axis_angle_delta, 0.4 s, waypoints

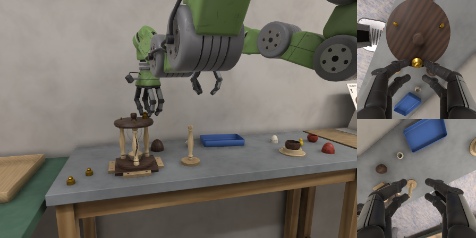R 543 -194 262, 0 0 -100, -80 -60 0, 37, tips 18 -27 147, 18 26 147, -18 26 147, -18 -26 147. L 615 23 192, 0 0 -100, 99 13 0, 28, tips 18 22 146, 18 -22 146, -18 -21 146, -18 20 146. Base. Camera -131 440 334, 79 -58 -20, -60 -80 -1

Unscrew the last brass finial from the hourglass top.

right position: 0.0 0.1 0.1; rotation: -0.67 0.12 -0.73 0.3; gripper: 3.7; thumb: 0.0 0.0 0.0; index: 0.0 0.0 0.0; middle: 0.0 0.0 0.0; ring: 0.0 0.0 0.0
left position: -1.5 0.5 -0.2; rotation: 0.00 0.00 -1.00 53.0; gripper: 2.2; thumb: 0.0 -0.4 0.0; index: 0.0 0.4 0.0; middle: 0.0 0.2 0.1; ring: 0.0 -0.2 0.1
base: 0.0 0.0 0.0
